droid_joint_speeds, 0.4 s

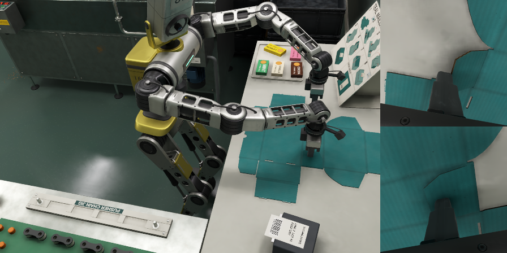R joints 82 4 -91 37 86 -83 27, 595 -86 22, 0 0 -100, 10 -100 0, 0. L joints 101 18 -124 60 -65 71 -139, 570 158 55, 0 1 -100, 11 -99 -1, 0. Torso joints 402. Base. Camera 604 -1016 1072, -33 63 -70, 92 36 -11

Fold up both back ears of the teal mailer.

[0.00, 0.00, 0.00, 0.02, 0.00, 0.00, 0.01, 1.00, -0.05, -0.33, 0.09, -0.28, 0.04, 0.11, 0.09, 1.00, 0.000, 0.000, 0.000, 0.000]
